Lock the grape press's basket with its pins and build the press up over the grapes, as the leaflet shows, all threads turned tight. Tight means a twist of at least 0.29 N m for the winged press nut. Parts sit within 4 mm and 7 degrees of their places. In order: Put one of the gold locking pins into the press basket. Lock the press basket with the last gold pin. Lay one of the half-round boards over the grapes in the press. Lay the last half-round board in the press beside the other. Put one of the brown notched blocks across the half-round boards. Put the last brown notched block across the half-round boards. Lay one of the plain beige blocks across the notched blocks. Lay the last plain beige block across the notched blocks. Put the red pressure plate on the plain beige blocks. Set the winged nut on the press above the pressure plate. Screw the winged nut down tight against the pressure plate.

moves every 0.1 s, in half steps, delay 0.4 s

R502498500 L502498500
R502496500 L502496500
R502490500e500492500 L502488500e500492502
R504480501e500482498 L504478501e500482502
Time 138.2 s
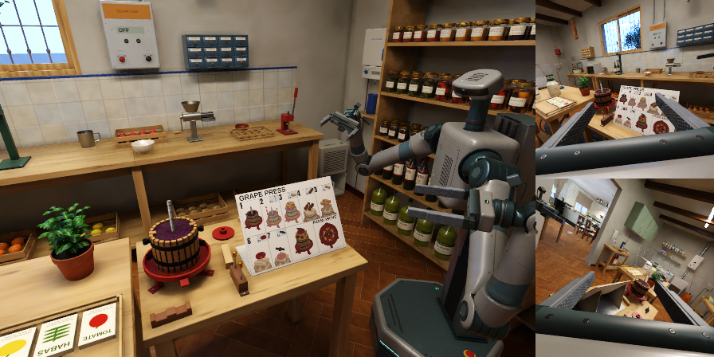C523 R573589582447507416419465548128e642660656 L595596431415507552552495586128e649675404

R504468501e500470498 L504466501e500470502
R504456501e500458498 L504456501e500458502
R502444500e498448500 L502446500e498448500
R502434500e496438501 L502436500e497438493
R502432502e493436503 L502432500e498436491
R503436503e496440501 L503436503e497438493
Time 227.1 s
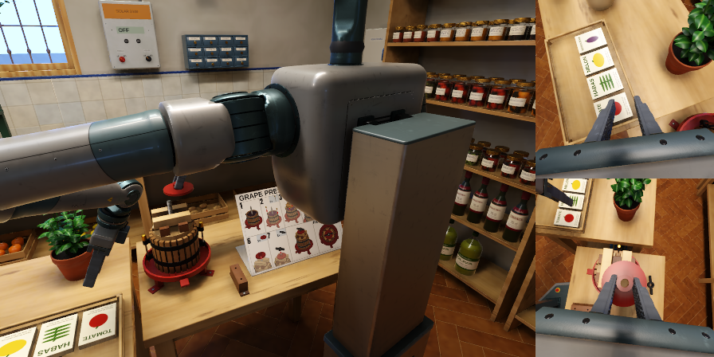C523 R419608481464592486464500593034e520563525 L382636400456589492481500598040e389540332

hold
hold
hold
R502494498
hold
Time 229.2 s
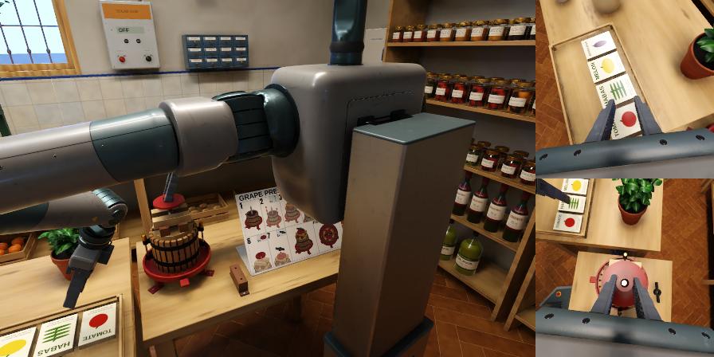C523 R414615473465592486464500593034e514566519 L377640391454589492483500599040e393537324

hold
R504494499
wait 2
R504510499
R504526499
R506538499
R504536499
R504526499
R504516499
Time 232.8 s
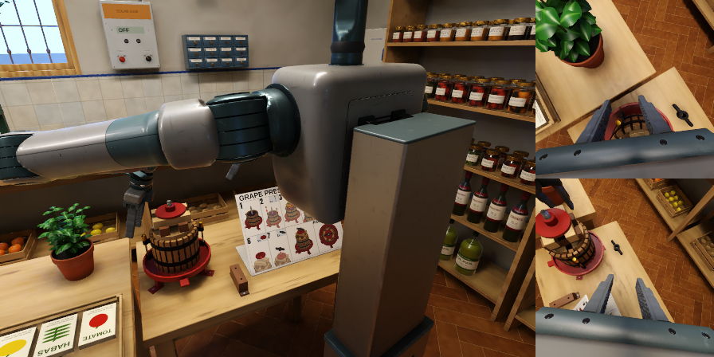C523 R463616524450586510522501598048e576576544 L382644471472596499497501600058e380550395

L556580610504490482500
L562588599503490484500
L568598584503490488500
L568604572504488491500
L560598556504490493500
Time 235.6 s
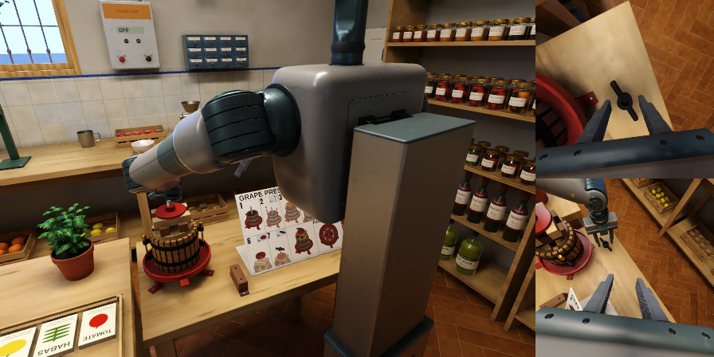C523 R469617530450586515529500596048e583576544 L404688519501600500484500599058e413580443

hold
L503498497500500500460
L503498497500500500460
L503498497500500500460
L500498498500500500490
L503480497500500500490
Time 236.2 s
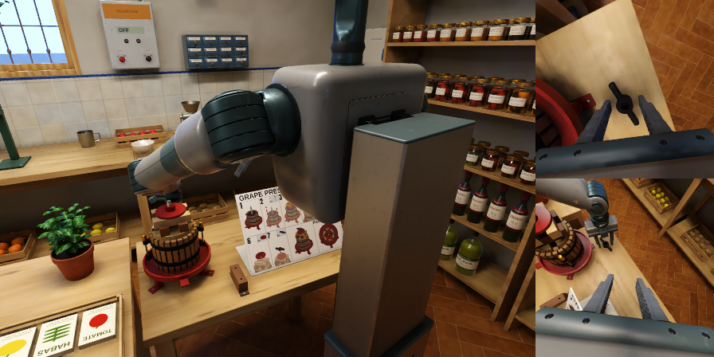C523 R469617530450586515529500596048e583576544 L404691519501600500484500599058e415582444

L503448497500500500490
L503408495500502500500
L503376486500504500500
L508360473500506498500
L512354462500508498500
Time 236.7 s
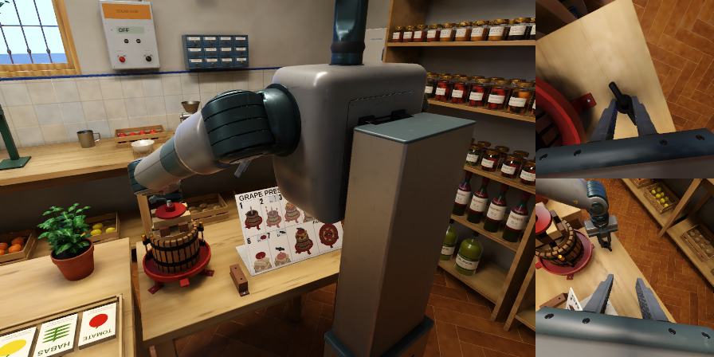C523 R469617530450586515529500596048e583576544 L404691519501600500484500599031e415582444

L515352452499510496500
L518354447499510496500
L519356443499510496500e444420445
L519358439498512498500
L520360437498512498500
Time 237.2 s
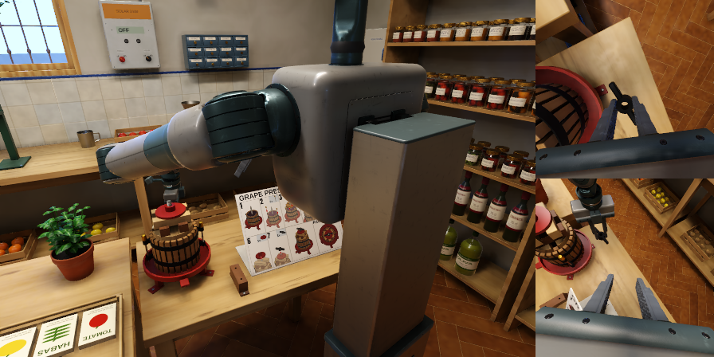C523 R469617530450586515529500596048e583576544 L405669516501600501486499599031e401569436

L519360432498514498500
L520366427498514498500
L520372416498516498500
L523386403498518500500
L524400389498520502500
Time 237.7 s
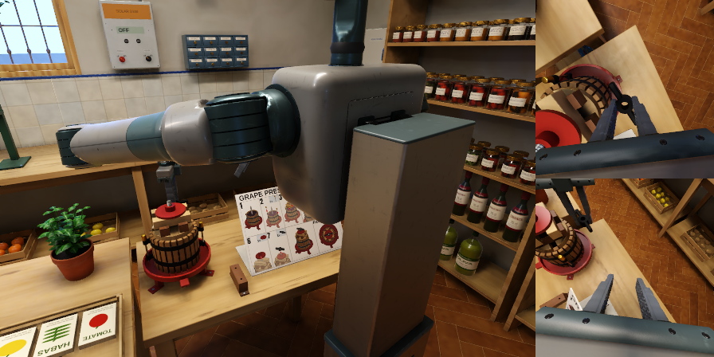C523 R469617530450586515529500596048e583576544 L408638504502600501495499600031e389553423

L525432385500522502500e477464415
L523470394499520504500e482480422
L517498420500516502500e488494440
L511508451
hold
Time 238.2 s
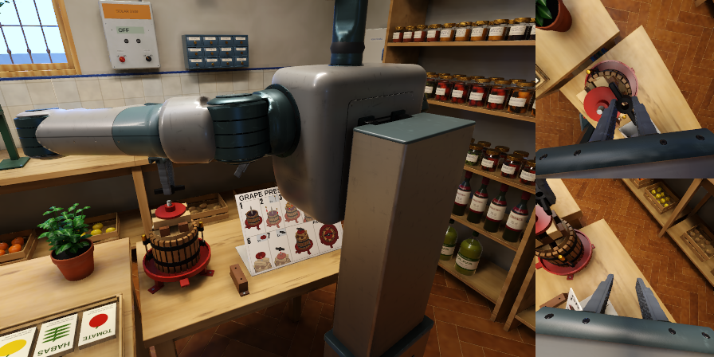C523 R469617530450586515529500596048e583576544 L412616488502600500505499600031e382541408

hold
hold
hold
hold
hold
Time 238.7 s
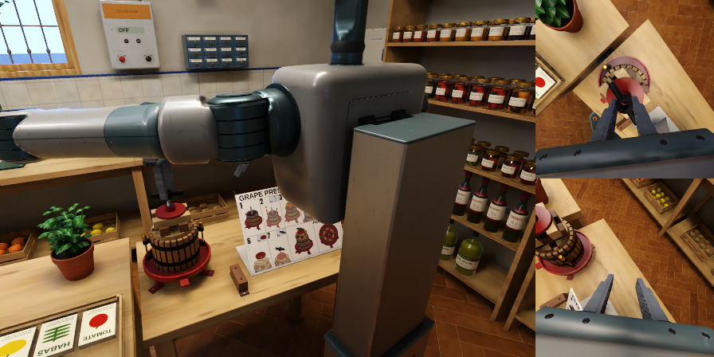C523 R469617530451586515529500596048e583576544 L414613473501600500515499599031e379539396

L504496501
hold
hold
hold
hold
L504506499500500502500
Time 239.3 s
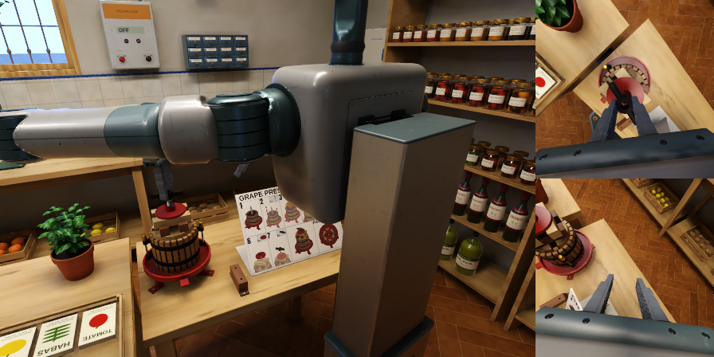C523 R469617530451586515529500596048e583576544 L415613473501600500515500599031e379539396

L504514499
L504520499
L504518499500508500500
L502510498500546500500
L502504500500590500500
L504500501500626500500e500492508
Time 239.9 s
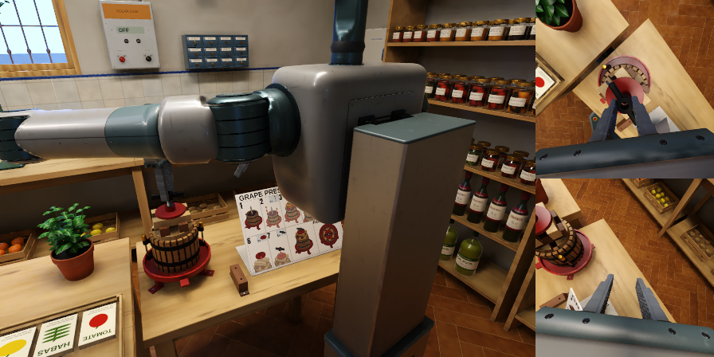C523 R469617530451586515529500596048e583576544 L415614473500600500515500599031e379539396

L504500501500640500500
L504500499500646500500
L504500499500646500500
L504500499500648500500e501494506
L504500499500648500500
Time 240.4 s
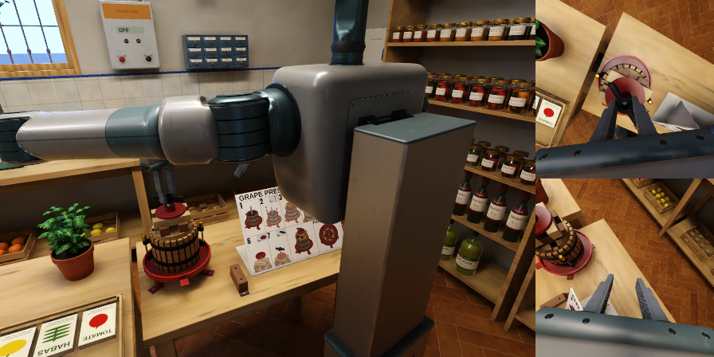C523 R469617530451586515529500596048e583576544 L415617473500600500551500586031e379540397

L504500499500648500500
L504500499500646498500
L504500499500646498500e500494502
L504500499500640498500
L504500499500602498500
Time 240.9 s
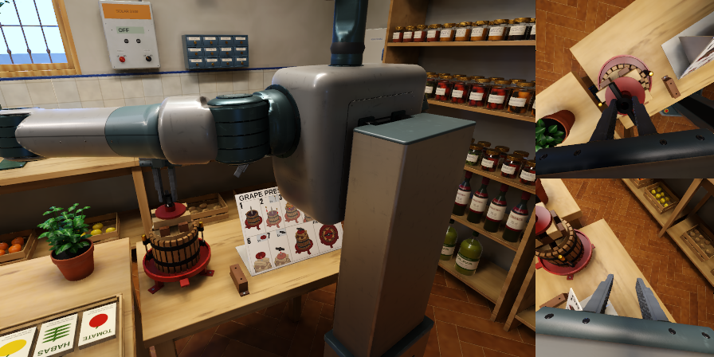C523 R469617530451586515529500596048e582576544 L415617473500600499599500490031e379538397

hold
hold
L504500499500506500500
hold
hold
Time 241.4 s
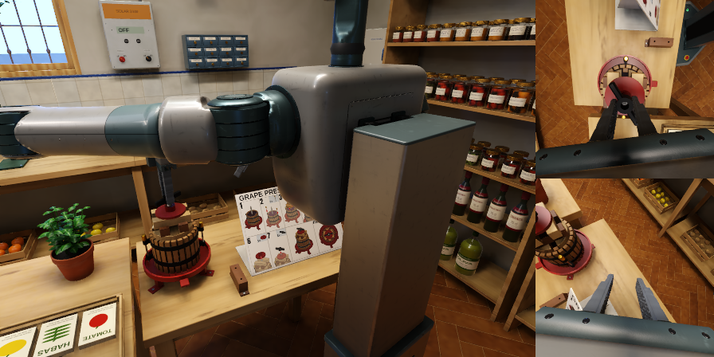C523 R469617530451586515529500596048e582577544 L415617473500600500556500417031e379537397

hold
L504500499500498500513
L504498499
L504478499
L509458496
L528450484500496500500
L551452470500492500490
L563478454500490502460e497488493
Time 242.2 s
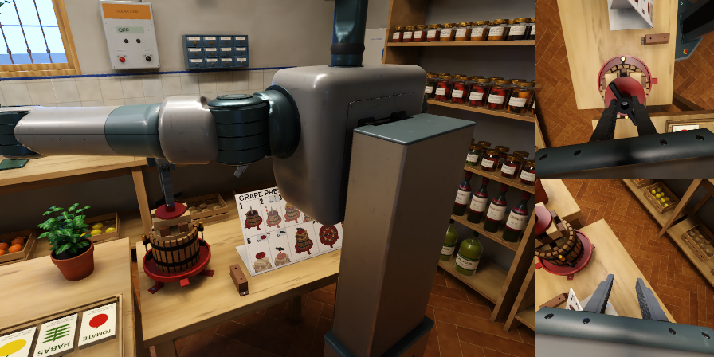C523 R469617530451586515529500596048e582577544 L415617473500600500548500412031e379537397

L556500451500490500470
L524516454500488500500
L495530458500488500500
L461532461498488500500
L436528466498490500500
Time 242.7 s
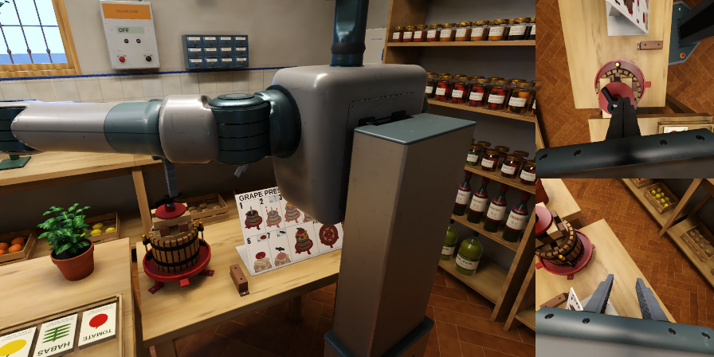C523 R470616530450586515529500596048e582576544 L422611468499600500551500414000e379535396

L413518487500490500500
L399508515500490500500
L407502553500490500500e500494518
L426500584500488500500
L466500609502488502500
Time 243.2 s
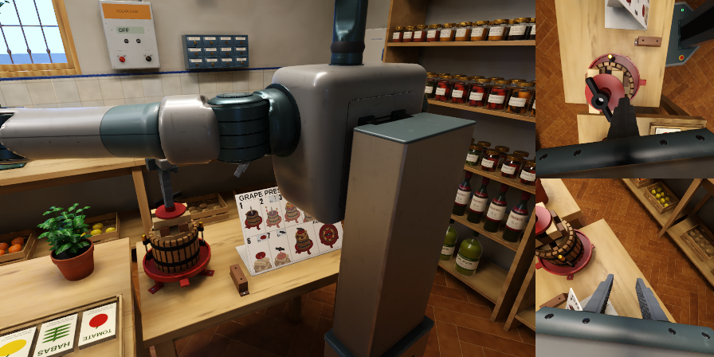C523 R469617530451586515529500596048e583576544 L419616461500600500557500418000e378537388

L508498616502488502500
L555498604502490502500
L590498577502490502500
L613500537502490502500
L620500495502490500500
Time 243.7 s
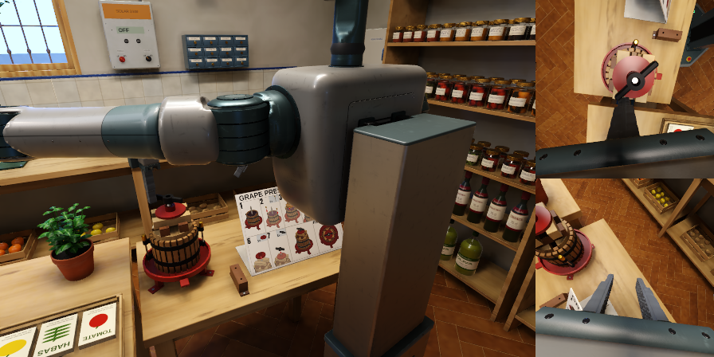C523 R469617530451586515529500596048e582577544 L402617471501600499564499423000e378536391

L607500451500490500500e502504509
L584500416500490500500e492500472
L544500391500488500500
L505500380500488498500
L458500391498488498500
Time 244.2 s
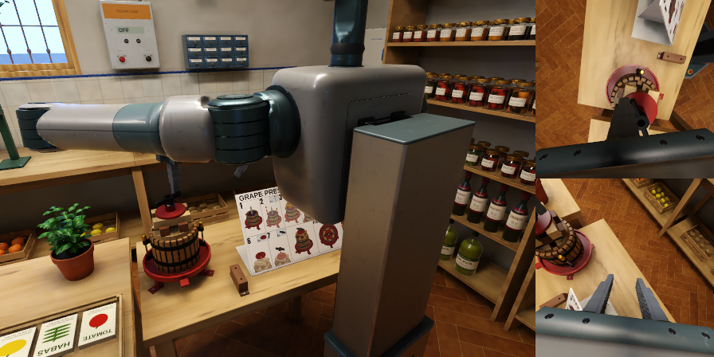C523 R469617530451586515529500596048e582577544 L420618484499600500570500428000e382538409

L423500414498490498500
L396500453498490500500
L385500493500490500500
L395498541500490502500e500492502
L416498576500488502500e503492552
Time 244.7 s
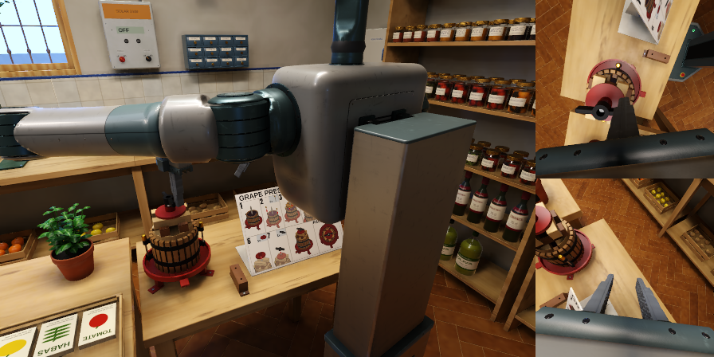C523 R469617530450586515529500596048e583576544 L426618466499600501575501433000e379538396

L455498605500488502500
L493500615500488502500
L540498609502490502500
L577498588502490502500
L606498550502490500500
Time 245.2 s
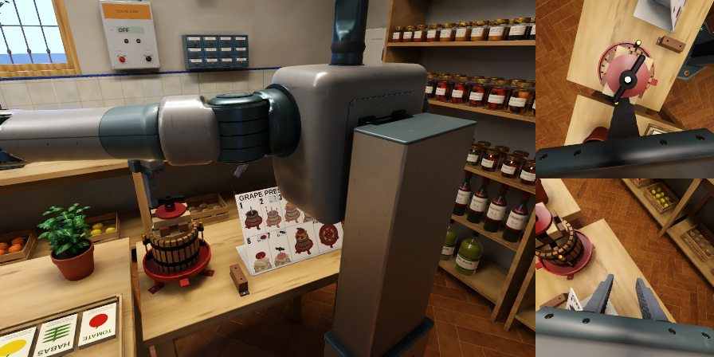C523 R469617530451586515529500596048e583576544 L404618467500600500580500440000e378537386

L618498511502490500500
L612500465502490500500
L596500427500490500500e495502485
L557500398500488500500
L519500383500488498500
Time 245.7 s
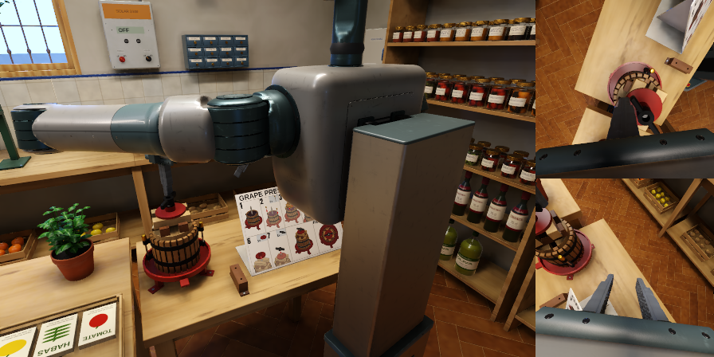C523 R469617530451586515529500596048e582577544 L414618485500600499584500446000e381538407

L471500387500488498500
L433500402498490498500
L403500438498490500500
L388500478498490500500
L390500525500488500500e499490485
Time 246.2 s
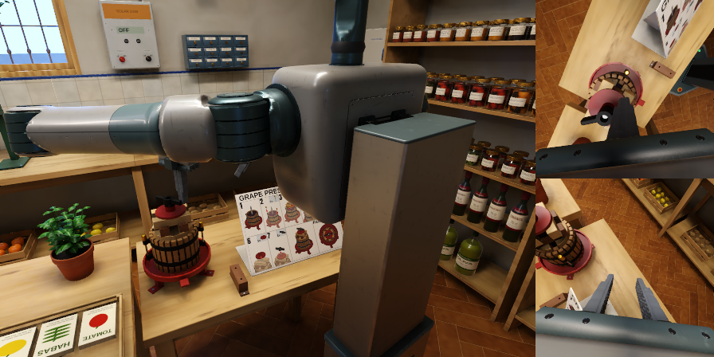C523 R469617530450586515529500596048e583576544 L427619470499600501588501453000e380539403

L406500566500488502500
L440498598500488502500
L479498614500490502500
L527498612500490502500
L565498596502490502500
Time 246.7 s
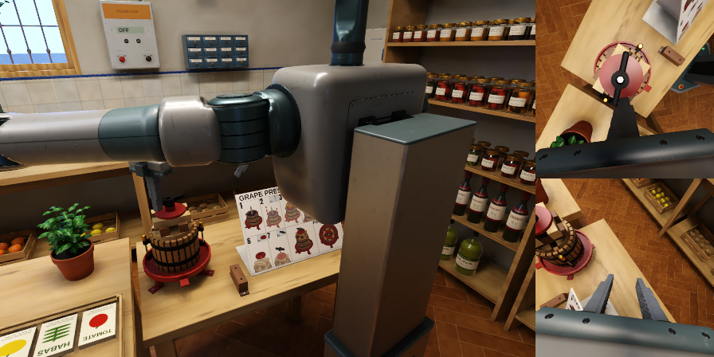C523 R469617530451586515529500596048e583576544 L410619461500600500591500459000e378538384

L599498564502490502500
L617498525502490500500
L617500478502490500500e509504533
L603500439502488500500
L570500405500488500500
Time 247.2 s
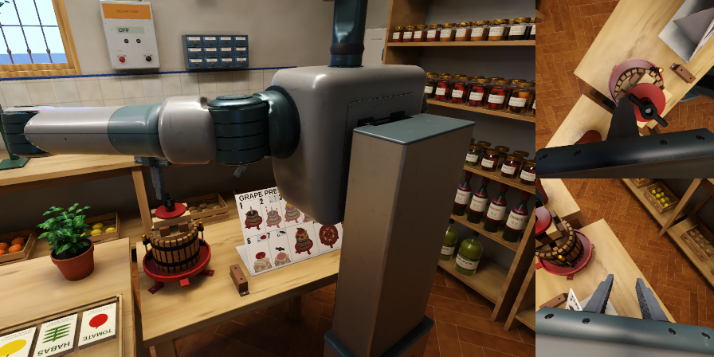C523 R469617530451586515529500596048e582577544 L406619482500600499594500466000e380538402

L533500386500488498500
L485500388500490498500
L449500403498490498500
L428500433498490500500
L426496464498488500500e494492435
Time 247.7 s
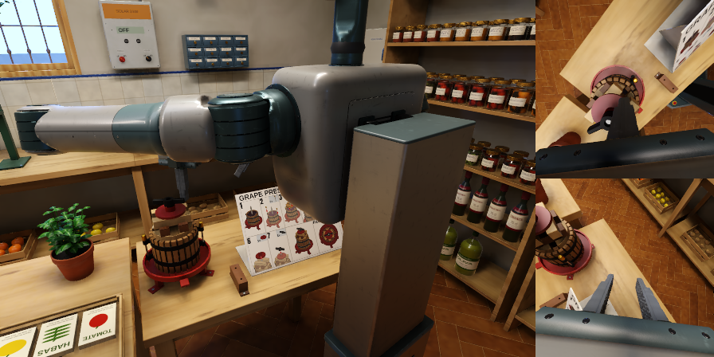C523 R469617530450586515529500596048e582576544 L428620476499600500597501474000e382539408

L450478487498488500500e495482464
L477460501500490500500
L496458526500490502500
L504468550500490502540
L502484566500490502540
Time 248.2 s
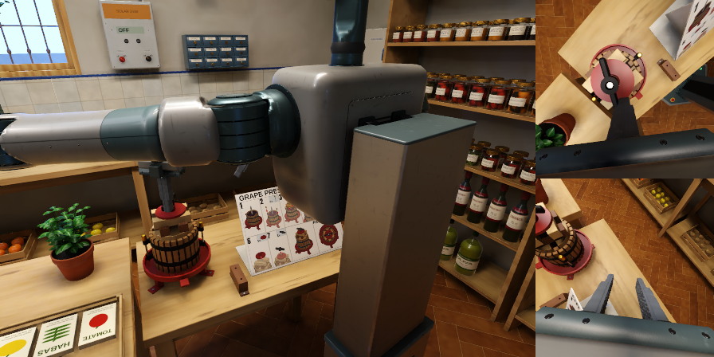C523 R469617530451586515529500596048e583576544 L417620461500600500598500481000e378539388

L502496568500490500534
L502500547500492500500
hold
hold
L502498498
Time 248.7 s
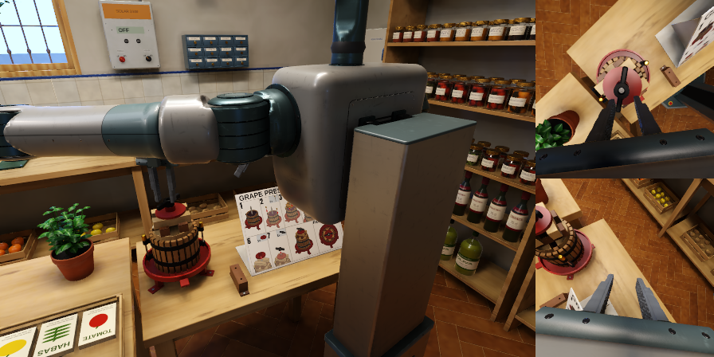C523 R469617530451586515529500596048e582576544 L415614468500600499599500489046e378536391

hold
hold
hold
hold
L502498500
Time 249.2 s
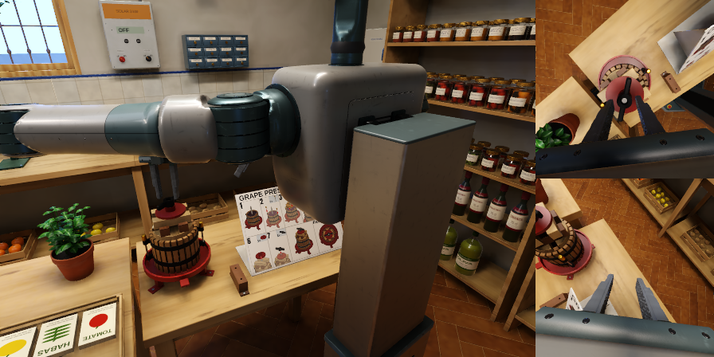C523 R469617530450586515529500596048e582576544 L415614473500600499600500491046e379537397

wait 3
L502516498500496500500
L500530498500492500500
L501536496
L502528498
L502514498
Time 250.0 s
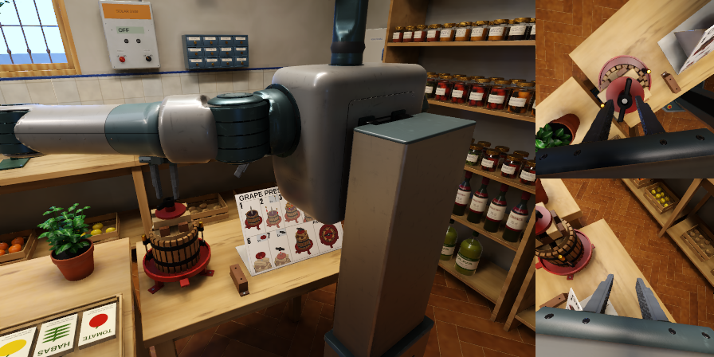C523 R469617530451586515529500596048e583576544 L415614473500600499600500491046e379537397

hold
hold
L502498498500500500460
L502498498500500500460
L502498498500500500469
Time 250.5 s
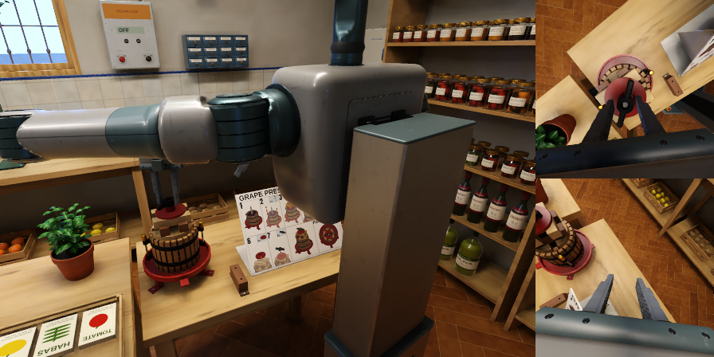C523 R469617530451586515529500596048e583576544 L415620473500600499600500495046e379540397

hold
L502498498500504500500
L502498498500530500500e501494506
L502498498500562500500
L502500498500588500500
L502500498500598500500
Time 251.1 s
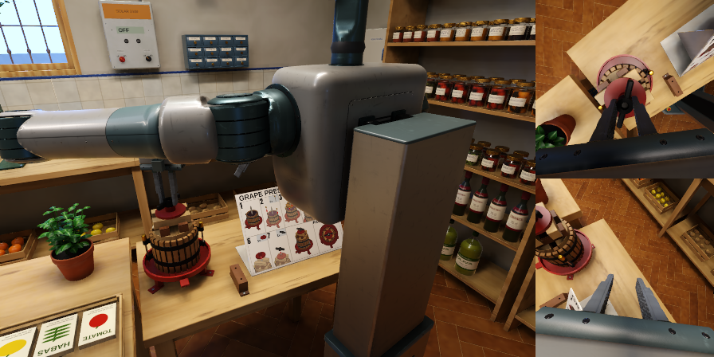C523 R469617530451586515529500596048e583576544 L415620473500600499600500495031e379540397

L500500498500600500500e501492506
L500500498500598500500
L500500498500588500500
L500498498500574500500
L500498498500564500500
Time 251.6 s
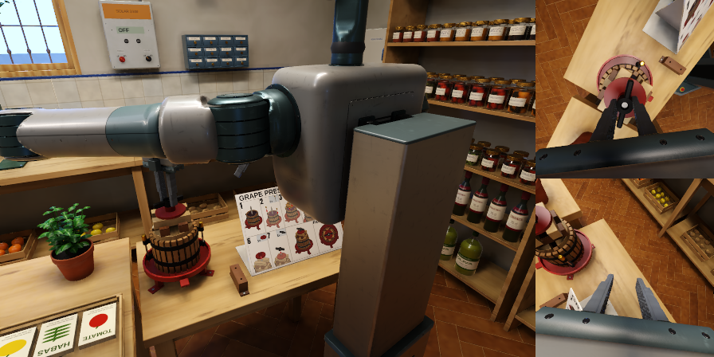C523 R469617530451586515529500596048e582576544 L415620473500600499590500456031e379539398

L500498498500560500500
L500498498500558500500
L500498498500556500500
L502498500500542500500
hold
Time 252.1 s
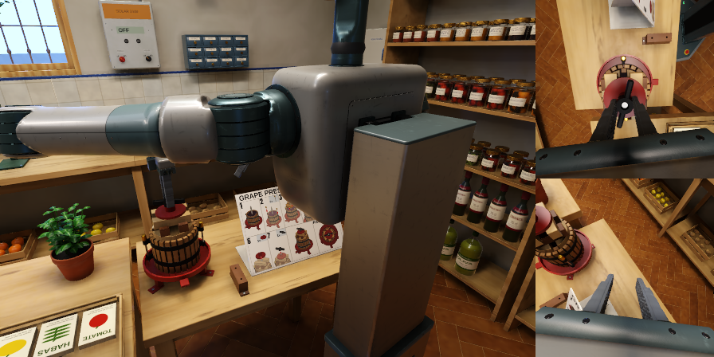C523 R469617530450586515529500596048e582576544 L415620473500600500546500411031e379538398

hold
hold
hold
L502498498500502500515
hold
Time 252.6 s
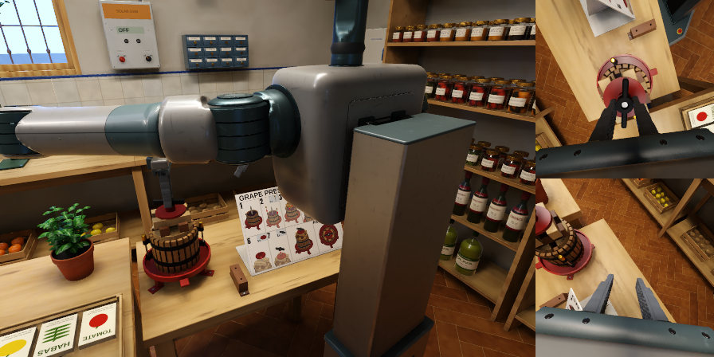C523 R469617530451586515529500596048e582576544 L415620473500600500519500402033e379538397

hold
L502498498
L502494498
L502470498
L498444500e500468502
L482422506501490496500
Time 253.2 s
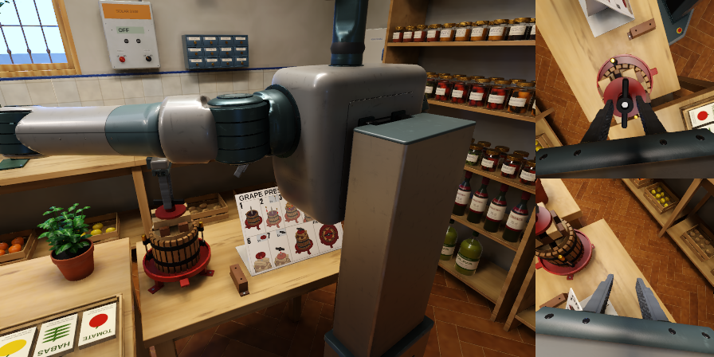C523 R469617530451586515529500596048e582576544 L415620473500600500518500402048e379538397

L461418512501478494500
L440434520502466490500
L427456523504460489500
L421476526505458487500
L416488527507456487500
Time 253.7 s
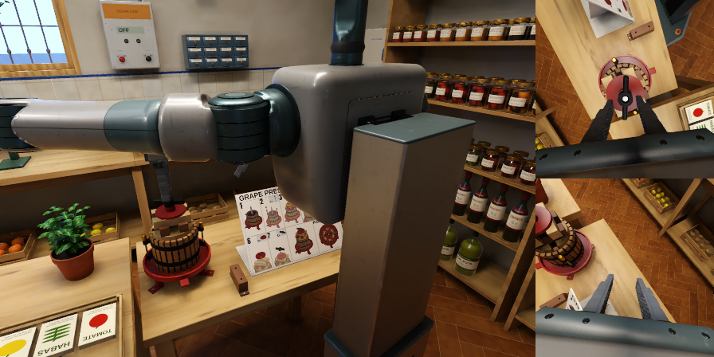C523 R469617530451586515529500596048e582576544 L414614473500600500518500402048e379534397

L418494527506456489500
L418496527508456490500
L418498527508456491500
L416498527510456492500
L416502527510456492500
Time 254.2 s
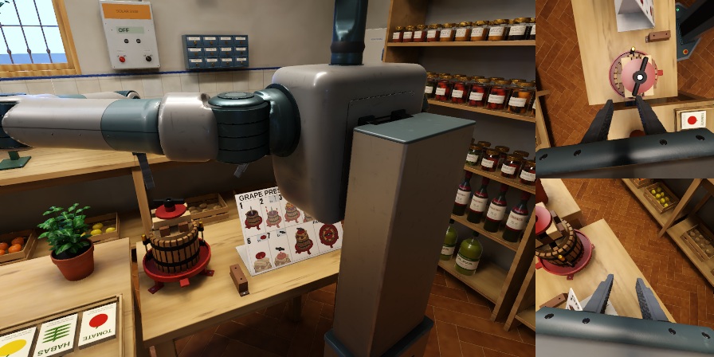C523 R469617530451586515529500596048e583576544 L398605479509600504546499411048e379531392

L416502527510456492500e499504504
L427500525510462494500
L440498520509468496500
L464498513
hold
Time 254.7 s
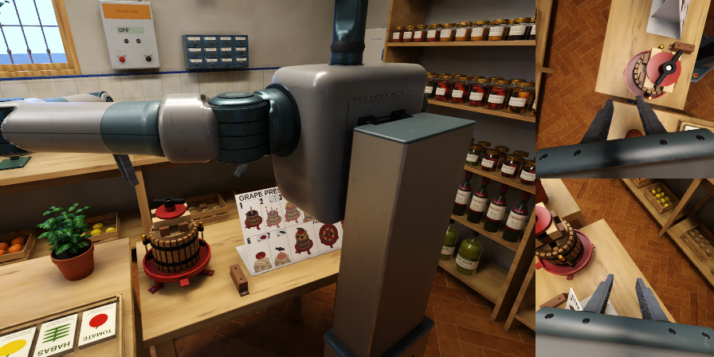C523 R469617530451586515529500596048e583576544 L381605485514598513571500430048e378533391

hold
hold
hold
hold
hold
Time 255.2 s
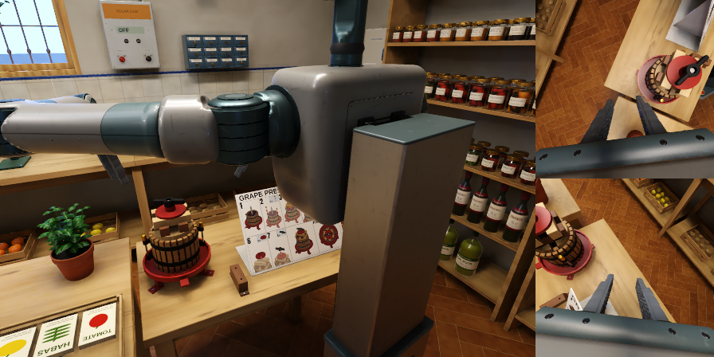C523 R469617530451586515529500596048e582577544 L371605488514597520582500443048e378534391

L504496499
hold
hold
hold
hold
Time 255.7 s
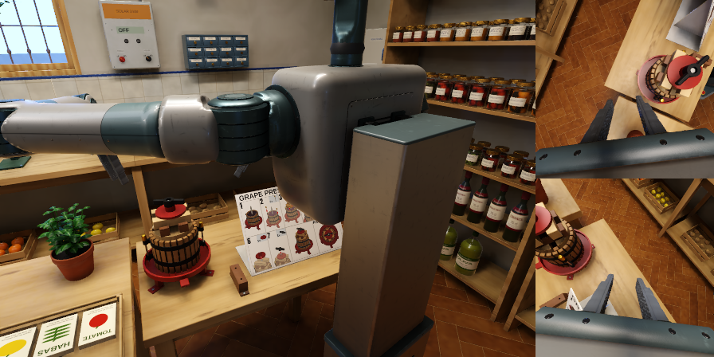C523 R469617530451586515529500596048e582577544 L371605488514597520582500443048e378534391

hold
hold
hold
hold
hold
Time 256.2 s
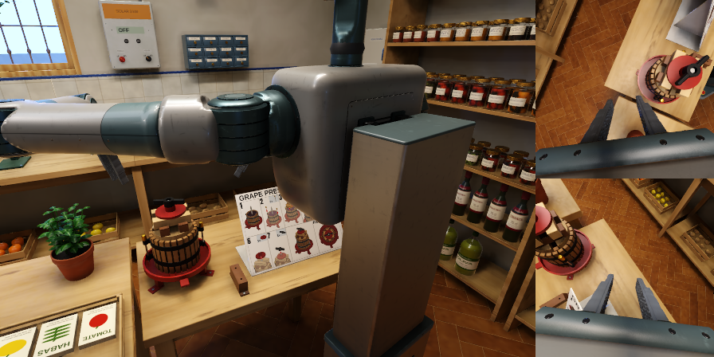C523 R469617530451586515529500596048e582577544 L371605488513597520582500443048e378534391

done
